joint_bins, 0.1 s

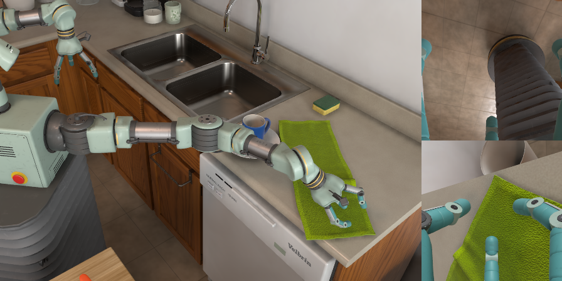R joints 90 77 82 45 106 68 -60, -24 -1003 58, 2 -73 -69, -3 69 -73, 58, tips 0 -37 147, 32 18 147, -32 18 146. L joints 112 9 -91 82 -108 117 -56, 489 -14 130, 0 0 -100, 0 -100 0, 142, tips 0 82 147, 71 -41 147, -71 -41 147. Torso joints 285. Camera -858 -703 936, 78 9 -62, 12 -99 1

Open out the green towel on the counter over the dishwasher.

127 134 117 119 130 141 127 104 128 128 128 128 128 128 128 128 128 128 128 128 128 128 128 128 255 128 128 128 128 128 128 128 128 128 128
